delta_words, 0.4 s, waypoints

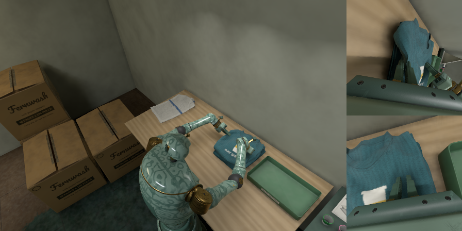R 395 1370 1009, 39 87 30, 60 0 -80, 14. L 272 1361 1187, 65 66 -38, 41 -72 -55, 6. Base. Camera 1428, -10 67 74, 99 14 0

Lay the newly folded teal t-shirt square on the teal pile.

R right 5 down 1 near 8 L right 4 near 7 tipaway 0 close 1 B500500500
